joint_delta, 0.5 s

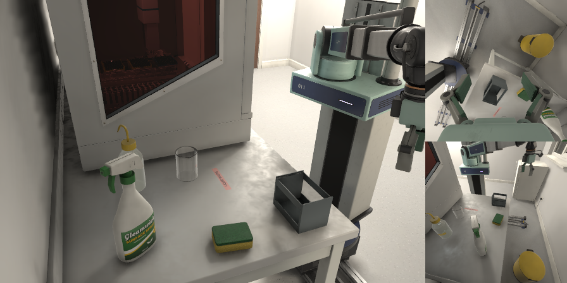R joints -47 102 99 143 4 -97 123, 519 526 275, 0 10 -99, 97 24 3, 96. Torso joints 630. Camera 1197 771 646, -51 -71 -48, -81 59 0

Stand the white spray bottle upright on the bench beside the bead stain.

R513494508508466484481500
